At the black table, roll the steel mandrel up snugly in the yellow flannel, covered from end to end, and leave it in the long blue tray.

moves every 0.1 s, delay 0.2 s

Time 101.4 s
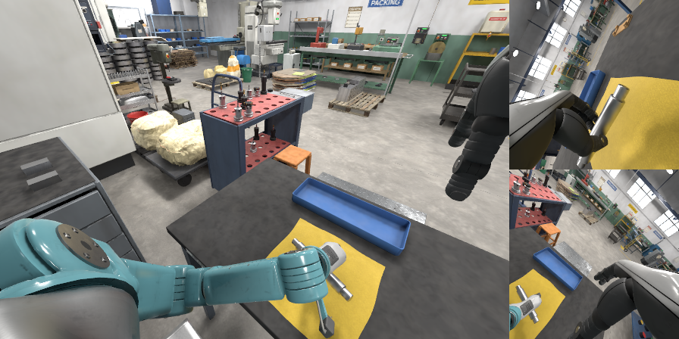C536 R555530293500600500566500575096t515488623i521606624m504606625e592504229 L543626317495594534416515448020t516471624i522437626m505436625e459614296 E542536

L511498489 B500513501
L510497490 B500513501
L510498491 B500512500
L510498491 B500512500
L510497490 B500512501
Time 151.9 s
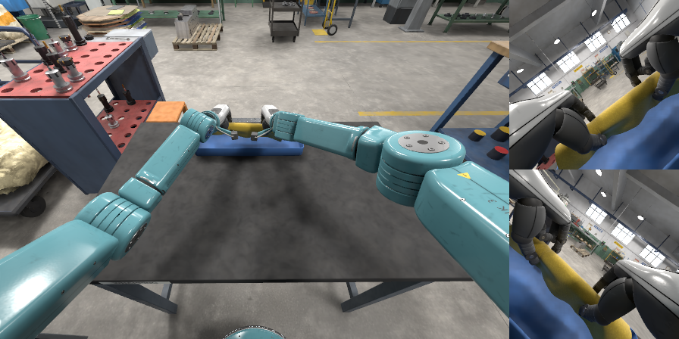C549 R509614396484591539489459591011t518527625i516561626m507545563e562559299 L478614395514591540493541409009t515469625i516435626m506455563e440585288 E501549

R502513492492500499500 L502514492493501500500
R502509490490500500500 L501510490491500500500
R501506490490500500500 L501507490491500501500
R501503491492500500500 L501504490491501500500
R500501492493499499500 L500502491493501500500
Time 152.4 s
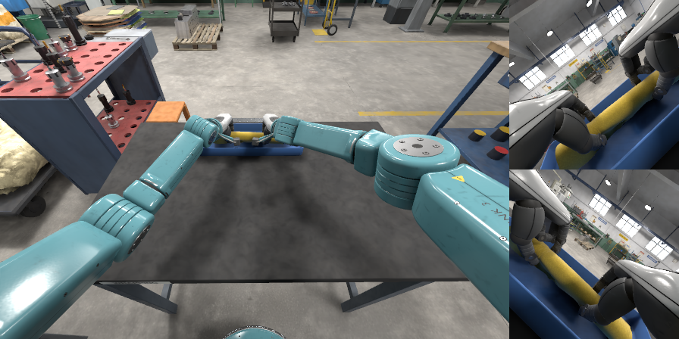C549 R510621391485595527490471595011t518527625i516561626m507545563e561560299 L479621391514595529492530405009t515469625i517435626m506455563e441585288 E501549

R500500494 L500500495496501500500
R500499497498500500500 L500499498
R500499499
hold
hold
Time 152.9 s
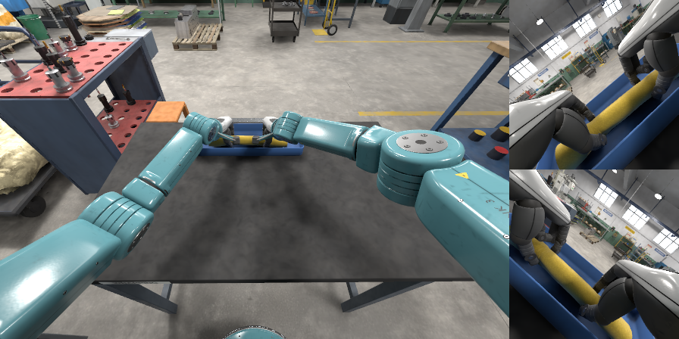C549 R511622389485597521490477597011t517527625i516561626m507545563e562559299 L479622389514597522491523403009t515469625i516435626m506455563e440585288 E501549

L500499499500500500500
R500500500t501531488 L500500499i504529488
Rt500522493i504480492m499500502 Lt502480493i502520493m500501503
R500500499t499504498i501499498m499499507 Lt501499498i501503498m500501504
Rt498492499i499513499m500499506 Lt501512500i500490500m500501510
Rt497489500i498515499m500499508 Lt500513500i500488500m500501506
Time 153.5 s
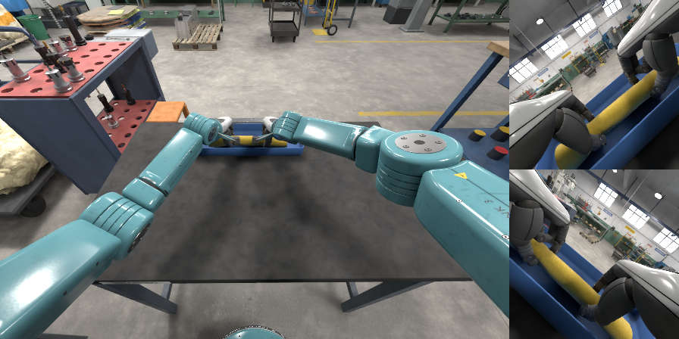C549 R511622389485597521490477597011t518527625i517563626m506545565e561559299 L479623389514597522492523403010t515470625i515435625m507456565e440585288 E501549

Rt497488500i498515499m500500506 Lt500513500i499487500
Ri499507500 Lt500507500i500494500m500500504
Ri500501500m500500502 Lt500502500i500499500
R501500500t499496500i500498500 L500499500t500499500
R502492498i500498500 L499492499
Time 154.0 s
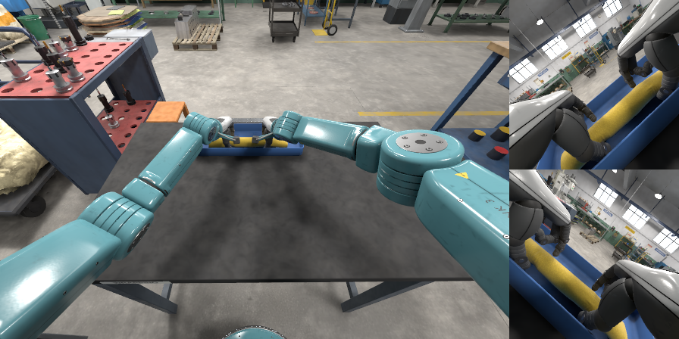C549 R510622389485597521490477597029t515518624i515578625m506544574e562559300 L479622389514596522491523403030t515484624i515422625m507457573e440585288 E501549

R502483497 L498483497i500501500
R503474496t500501500 L497475495
R504472494t501502500 L495472494
R505472492t501503500 L494472493
R507473489t501498500i500504500 L492473489t500503500i500497500e485498500
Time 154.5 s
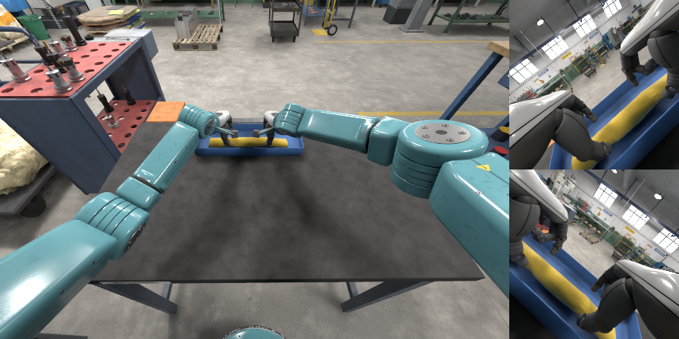C549 R512613387485597521490477597030t515515624i515577625m506544574e568553301 L478613387514597522491523403028t515483624i515424625m507457574e437585288 E501549

R513473482498500500500t500491500i500509500 L487474482498499500500t500508500i500491500e477500498
R518473475497500501500t500488500i500512500 L483474474497499499500t500512500i500487500e473502495
R522474469496500501500 L479475468496499499500i500490500
R524474466496500501500 L477474466496500499500
R524476466496500500500 L477476466496500499500t500503500
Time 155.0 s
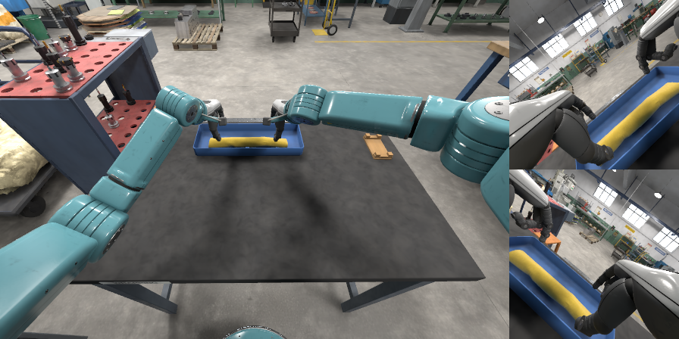C549 R519599377484597518491480598044t515506624i515588625m506544574e585543298 L471599376515597519493520402044t515493625i515412625m507457574e426585286 E501549

R522479469497500500500 L479478469496500499500
R517483476497500500500 L483483475496499500500
R512488484 L488488483
R506494492498500500500 L494495492
L498499498
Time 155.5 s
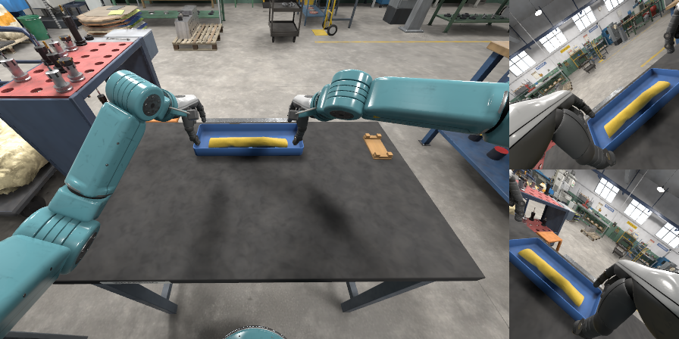C549 R529589363484598514491484598047t515504624i515589625m506544574e600536291 L461589362515598514494516401047t515496625i515411625m507457574e416586282 E501549

R500500500 L500500500
hold
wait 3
R501500501
hold
hold
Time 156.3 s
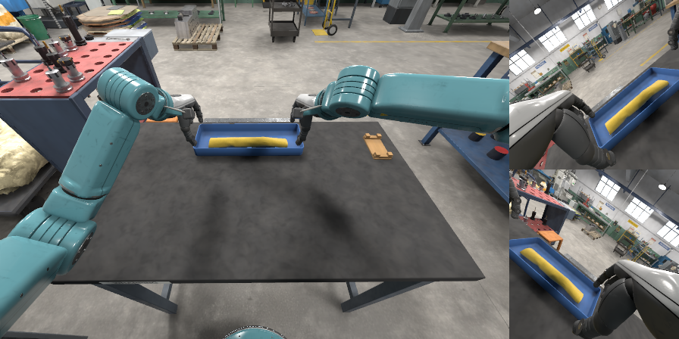C549 R530588362484598513491485598047t515504624i515589625m506544574e601536291 L461588361515598514494515401047t515496625i515411625m507457574e416586282 E501549

hold
hold
hold
hold
hold
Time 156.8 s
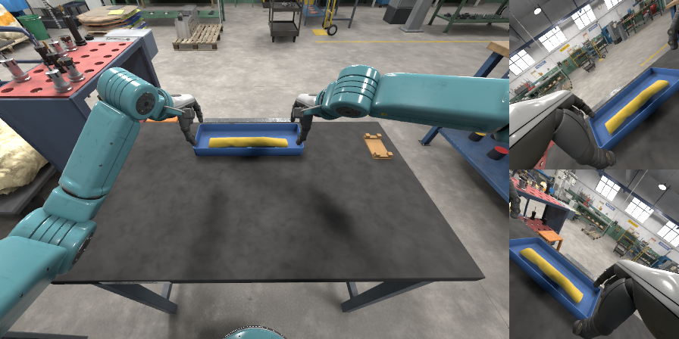C549 R530588362484598513491485598047t515504624i515589625m506544574e601536291 L461588361515598514494515401047t515496625i515411625m507457574e416586282 E501549

hold
hold
hold
hold
hold
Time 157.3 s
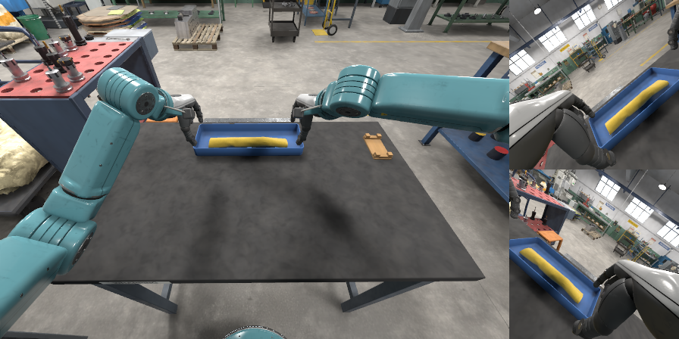C549 R530588362484598513491485598047t515504624i515589625m506544574e601536291 L461588361515598514494515401047t515496625i515411625m507457574e416586282 E501549

done
